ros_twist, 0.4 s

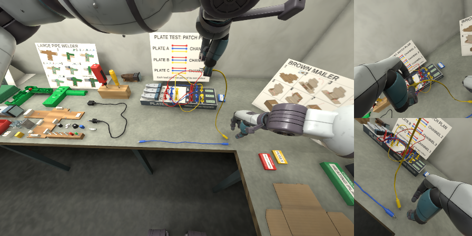R 559 -281 842, -4 -1 -100, 99 16 -4, 15, tips 21 33 153, 23 83 155, 8 55 93. L 595 -77 1144, 7 4 -100, -100 5 -7, 0, tips 24 -44 132, 27 -68 135, 9 -55 79. Base. Camera 223 3 1348, 63 3 -78, 4 -100 0

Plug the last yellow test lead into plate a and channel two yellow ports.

right_twist: {linear: {x: -0.013, y: 0.030, z: -0.025}, angular: {x: -0.14, y: 0.07, z: -0.49}}
right_gripper: {position: 0.015}
right_thumb: {thumb_x: 0.000, thumb_y: 0.000, thumb_z: 0.000}
right_index: {index_x: 0.000, index_y: 0.000, index_z: 0.000}
right_middle: {middle_x: 0.000, middle_y: 0.000, middle_z: 0.000}
left_twist: {linear: {x: 0.000, y: 0.000, z: 0.016}, angular: {x: 0.00, y: 0.00, z: 0.00}}
left_gripper: {position: 0.000}
left_thumb: {thumb_x: 0.000, thumb_y: 0.000, thumb_z: 0.000}
left_index: {index_x: 0.000, index_y: 0.000, index_z: 0.000}
left_middle: {middle_x: 0.000, middle_y: 0.000, middle_z: 0.000}
cmd_vel: {linear: {x: 0.000, y: 0.000}, angular: {z: 0.000}}
